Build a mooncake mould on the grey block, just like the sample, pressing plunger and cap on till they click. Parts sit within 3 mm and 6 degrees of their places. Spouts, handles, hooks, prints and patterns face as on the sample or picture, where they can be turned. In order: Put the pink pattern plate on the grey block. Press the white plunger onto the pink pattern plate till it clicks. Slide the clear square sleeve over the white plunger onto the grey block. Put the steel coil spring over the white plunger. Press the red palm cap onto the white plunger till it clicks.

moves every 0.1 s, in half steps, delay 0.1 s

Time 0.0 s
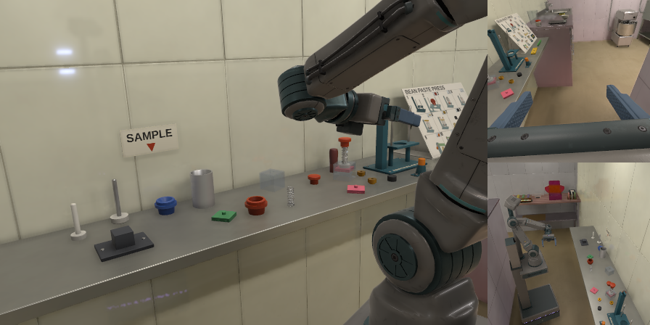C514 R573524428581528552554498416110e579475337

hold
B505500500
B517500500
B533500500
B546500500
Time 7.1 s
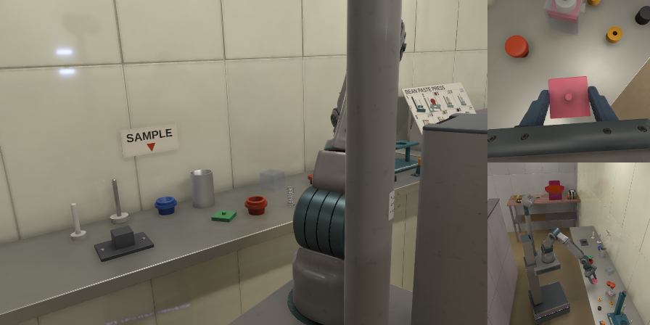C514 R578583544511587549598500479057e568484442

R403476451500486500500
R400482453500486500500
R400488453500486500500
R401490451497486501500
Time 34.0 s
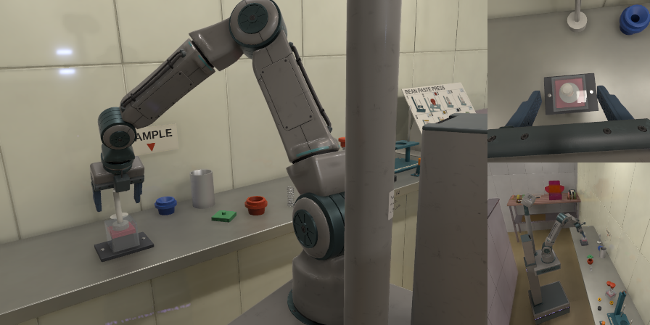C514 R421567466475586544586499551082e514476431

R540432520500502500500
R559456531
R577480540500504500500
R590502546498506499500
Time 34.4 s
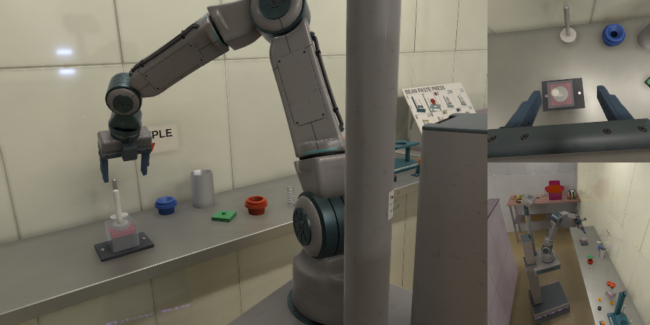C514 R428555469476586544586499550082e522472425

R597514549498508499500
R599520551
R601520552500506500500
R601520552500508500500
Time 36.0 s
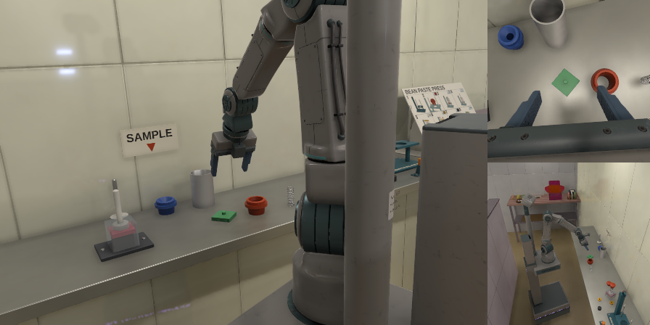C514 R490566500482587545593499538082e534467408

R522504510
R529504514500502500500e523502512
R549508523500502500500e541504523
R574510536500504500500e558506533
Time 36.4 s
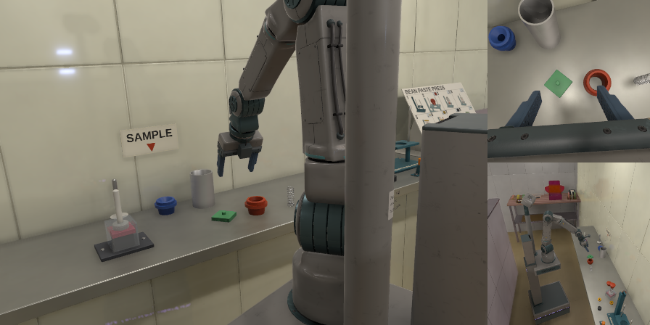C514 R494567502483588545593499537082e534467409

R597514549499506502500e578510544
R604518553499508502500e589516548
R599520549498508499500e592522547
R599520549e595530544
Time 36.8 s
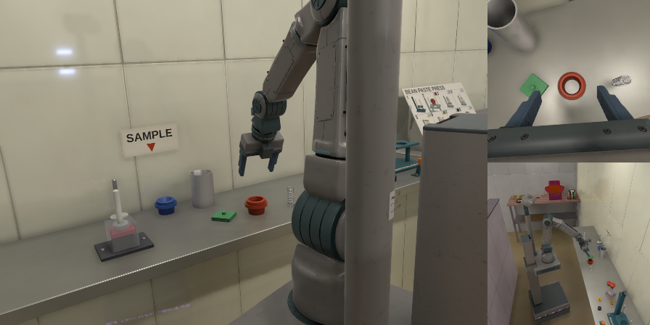C514 R513571511484588545594500533082e554471419

R596526546500506500500e594534541
R587532543500506500500e590540540
R565532531501506498500e573538534
R540532520e544528526
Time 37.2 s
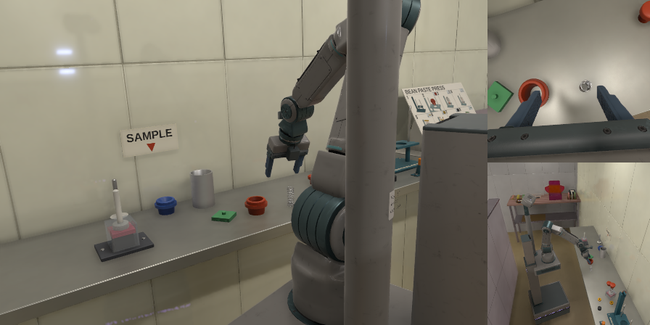C514 R532576521486588545596500530082e572479427

R516524508e516512516
Re502504507
hold
hold
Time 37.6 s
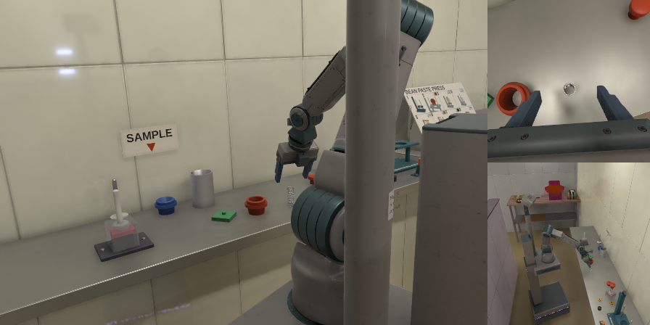C514 R535580522487588545596499529082e575481429

R502502501500500500466
R500512506
R495522513498500499500
R492536516
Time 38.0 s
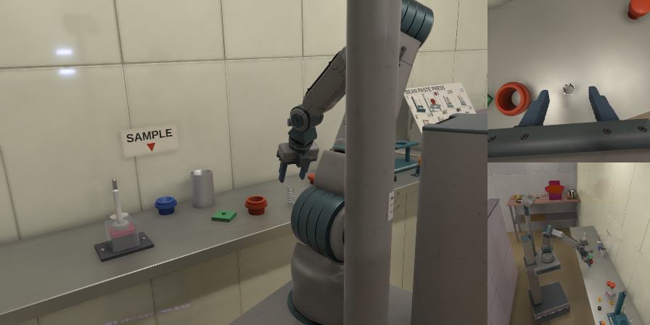C514 R536581523487588545596499529048e575481430

R494548517
R497550509
R499542504
R500532500
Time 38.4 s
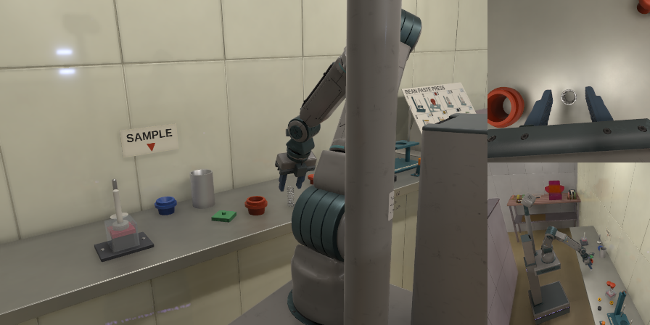C514 R534591526487589545596499529048e572484439

R501522498
R501512498
hold
hold
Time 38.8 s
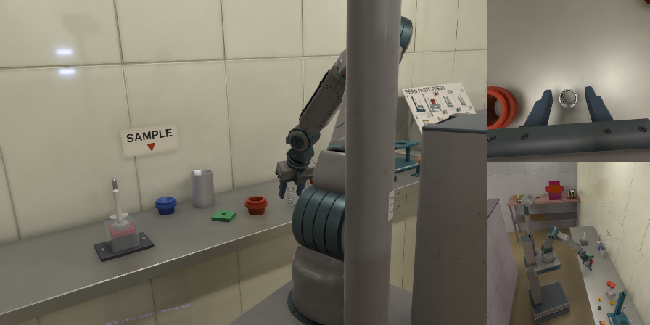C514 R534595526487588545596499529048e571484441

hold
R500500500498500499472
hold
hold
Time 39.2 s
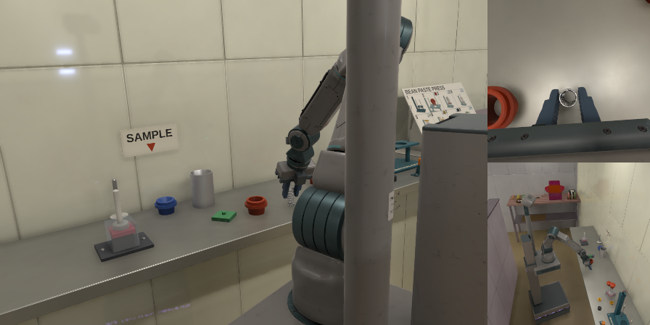C514 R534595526488589544596499529023e571485441

hold
R498490499
R496476499
R489454496
R477432488502498501500
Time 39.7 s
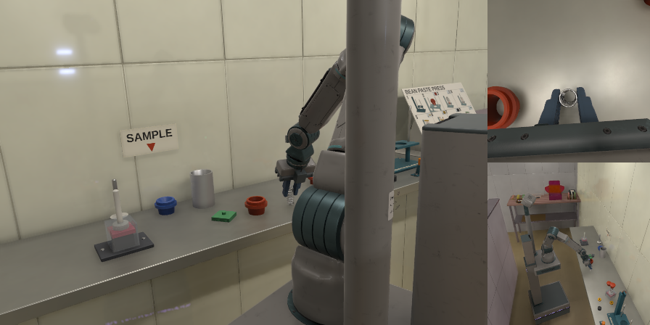C514 R534592525488589544596499529023e572483438

R459422479502496501500
R441422469500494500500
R426430464500492500500
R419438459500492500500
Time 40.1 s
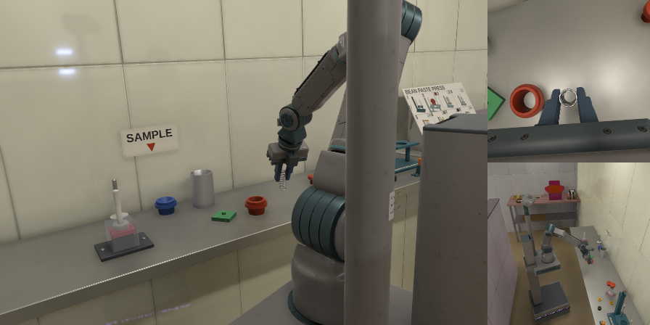C514 R524576521487589544595499532023e568477428

R414448455499492502500
R412454455499492502500
R408460453499492502500
R406464453500490500500
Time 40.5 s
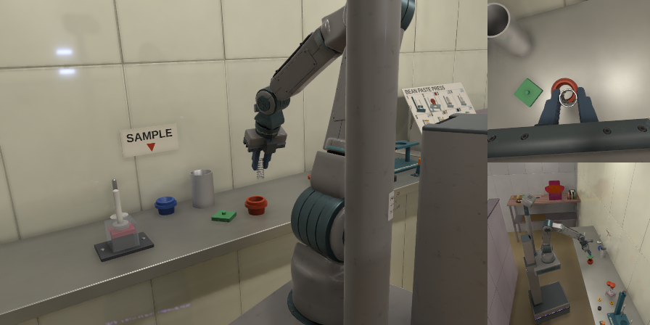C514 R509567513484588544593499536023e562474423

R406468453500490500500
R406470453500490500500e457486483
R404472452499492502500e455488484
R404474452500490500500e456490487
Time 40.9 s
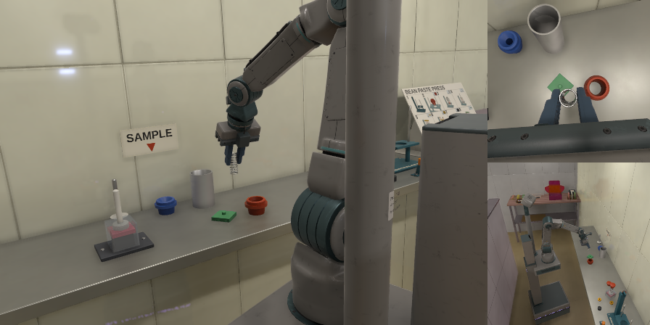C514 R490560503481588543591499542023e554471419

R406478453500490500500e457494489
R406478453499492502500e455494491
R407482451499492502500
R408482453500490500500
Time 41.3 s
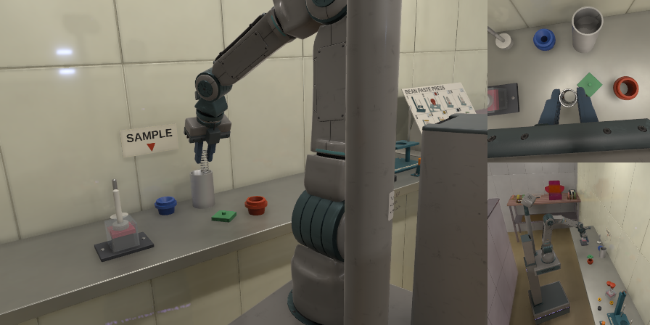C514 R470555493479588542588499548023e544469416

R410484454500490500500
R410484454500492500500
R412486455500492500500
R412488455500492500500
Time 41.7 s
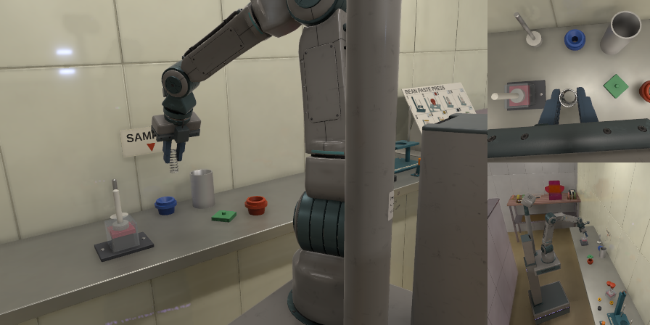C514 R449551482476588540585499553023e535470420

R414490455500490500500
R414492455500490500500
R420498457499492502500
R423504459499494502500
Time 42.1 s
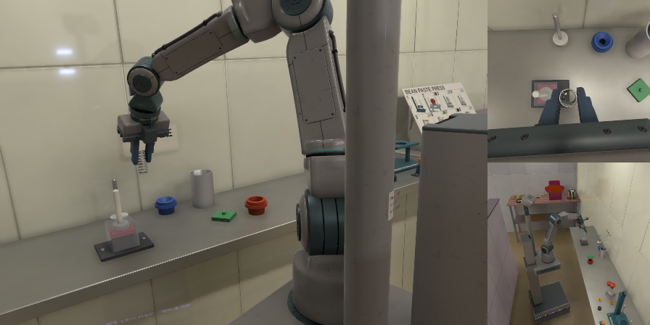C514 R431549474473588539581499559023e527473430

R438512466500494500500
R459518477
R480518491
hold
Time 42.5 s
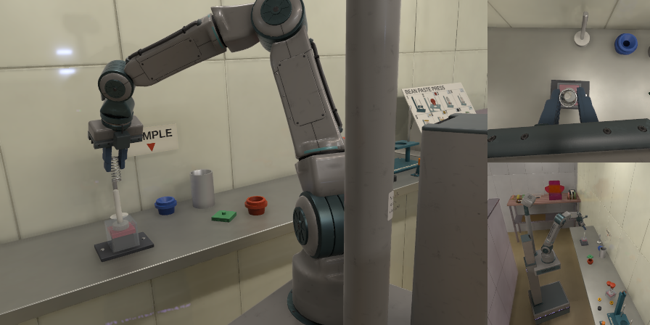C514 R419551468472588538579499561023e519476435

hold
hold
hold
hold
R500510500500498500500
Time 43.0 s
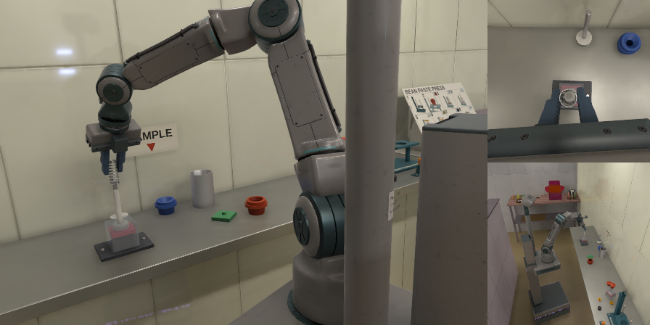C514 R419552468472588538579499561023e519476435

R500520500e498506512
R500528500
R500530500
R500540500
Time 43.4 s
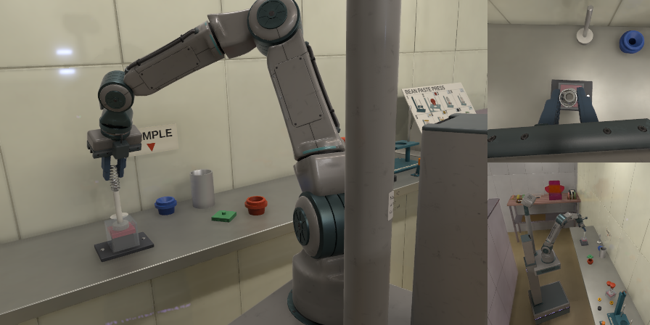C514 R419557468471588538578499562023e518477437

R500554500
R500566500
R500570500
R500556500
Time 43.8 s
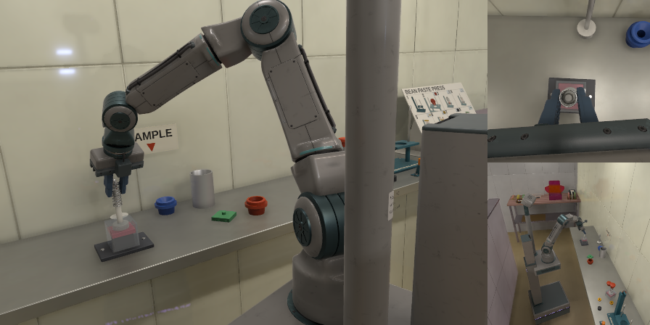C514 R419570468471588538578499562023e515480440

R500540500
R500526500
R500518500
R500508500
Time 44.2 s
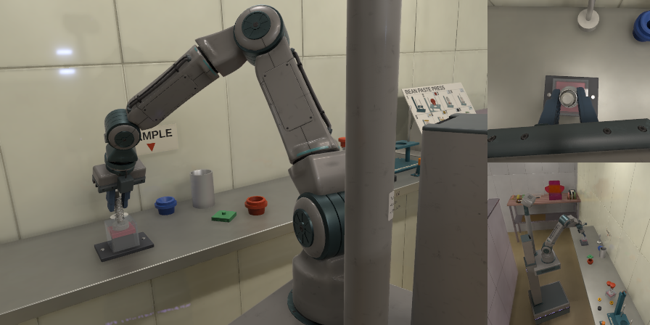C514 R419576468471588537578499562023e512481442

R502502501
hold
hold
R500502500501500498540
R500502500501500498540
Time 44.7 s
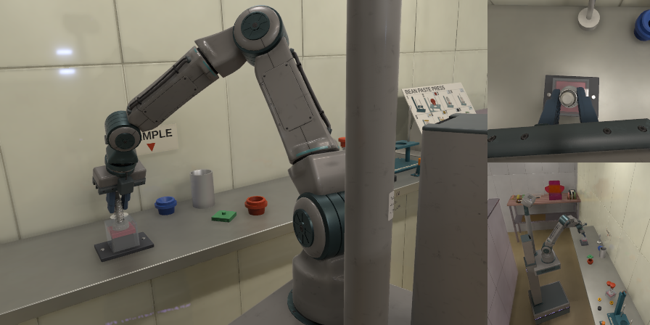C514 R419577467471588537578499562023e512481441

R500502500500500500540
R501498503502500501515
R502498501
R500500500500500500500
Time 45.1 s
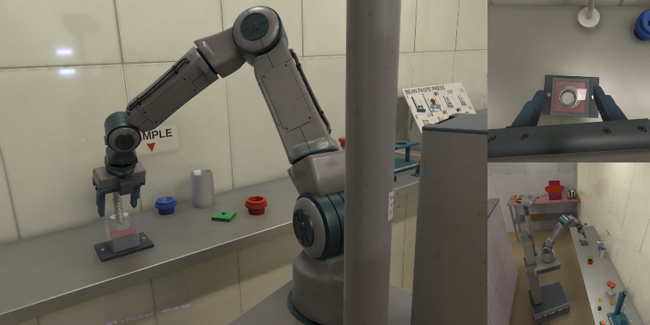C514 R419577468472588538578498562071e512481441

R502494494
R508480488
R514454484e526482479
R511428487
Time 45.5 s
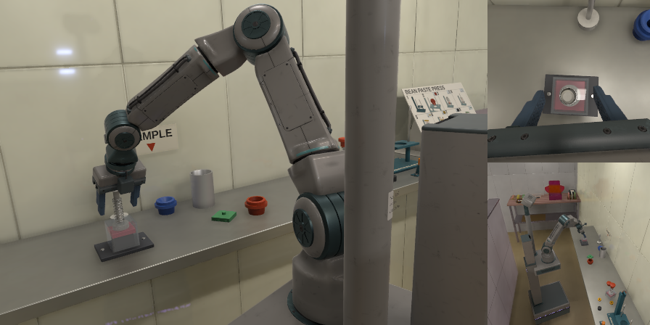C514 R420574466472588538578499562071e514479439

R508420494
R508430501
R520446515500502500500
R543460536500506500500
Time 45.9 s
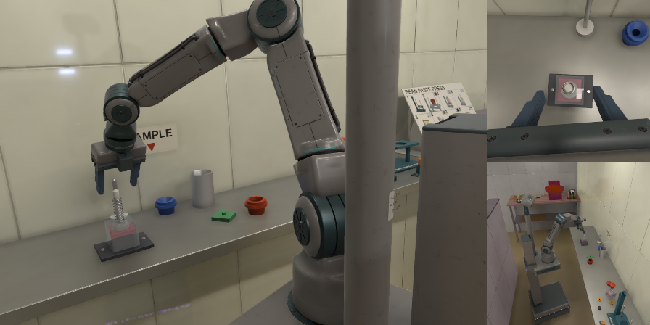C514 R422559465472588538578498562071e521475433

R564474552499508502500
R579488564500508500500
R588498571500510500500
R589504573500510500500
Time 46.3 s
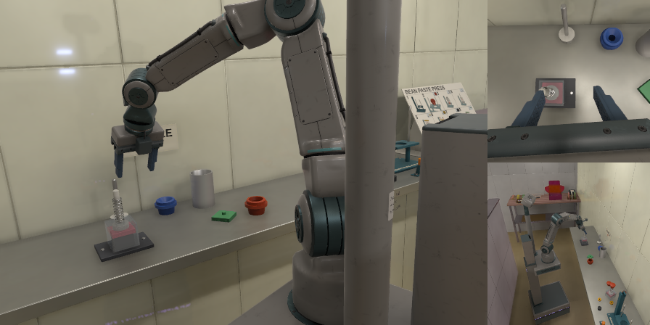C514 R434555474473588539581499558071e528472428

R591508572502510501500
R590512571502510501500e536496489
R590514571500510500500
R589516573500510500500
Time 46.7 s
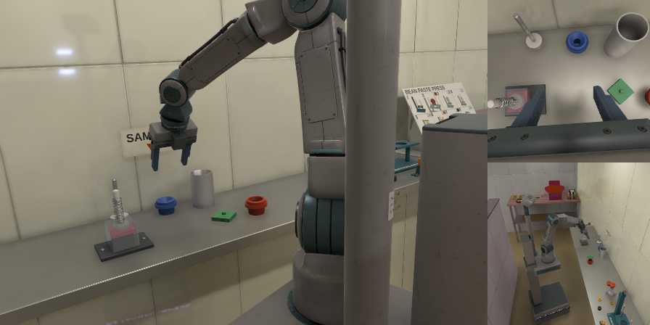C514 R453556489476588542585499552071e536470424

R589516573502510501500
R588518571502510501500
R590520571500510500500
R591522572500510500500
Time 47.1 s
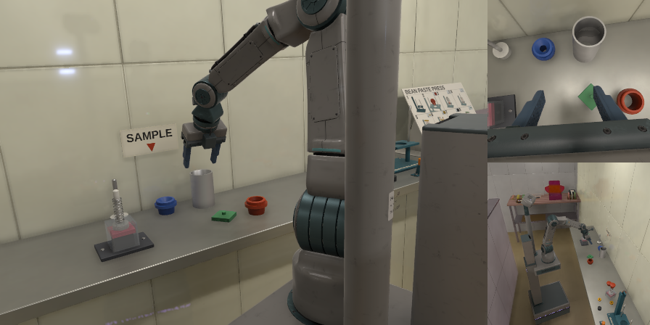C514 R471560504478587543589499546071e543471426

R590520571503510499500
R588520569503510499500
R588520569500510500500
R590520571500512500500
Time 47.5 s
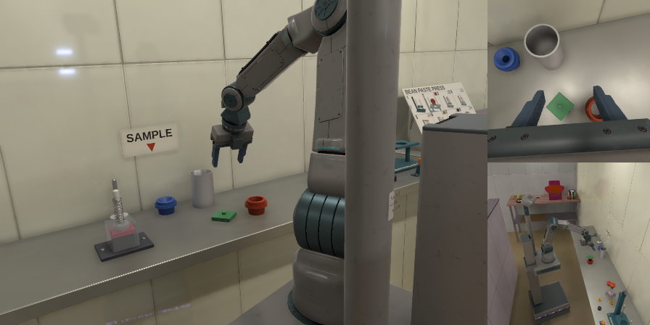C514 R490564518482587545592499540071e551474432

R590522571500510500500
R586522568502510501500
R588520569502510501500
R586520568500510500500
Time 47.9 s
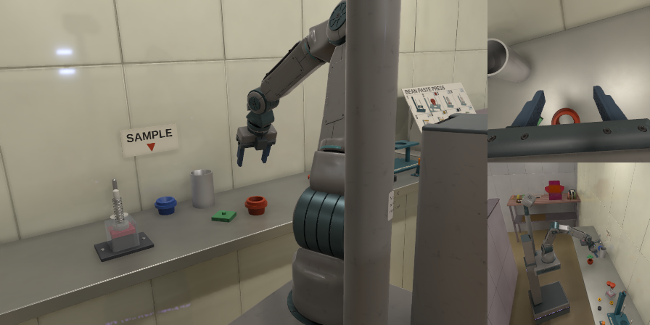C514 R510569535485587547595499532071e562481441

R585520568500510500500
R585522566501510498500
R581520564503510499500
R580522564502510501500
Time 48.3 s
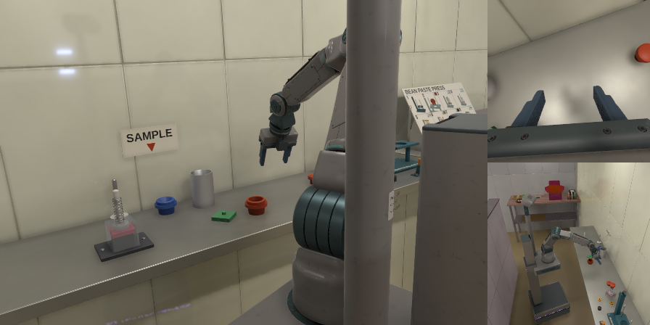C514 R528573548488587547597499526071e570489449

R580522562502508501500
R580522562500508500500
R578522561500508500500
R574526560500508500500
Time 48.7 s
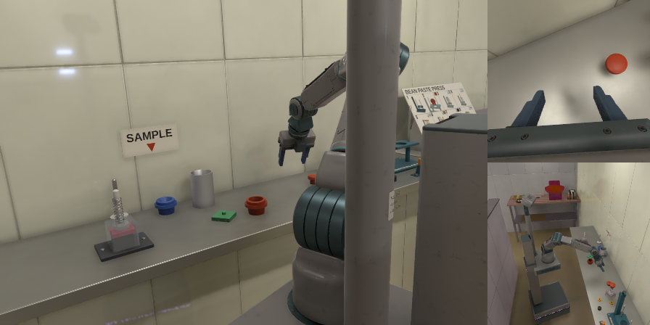C514 R545578561491587548598499520071e577498456

R571526557502508501500
R568528553503508499500
R559526544503508499500
R542526532500506500500
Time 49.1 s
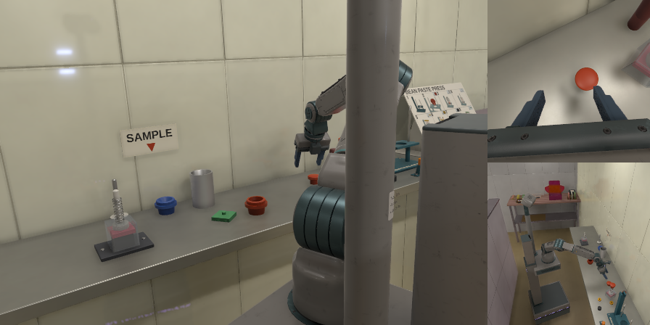C514 R558583572493587549599500515071e581506461

R523518519
R508508507
hold
hold
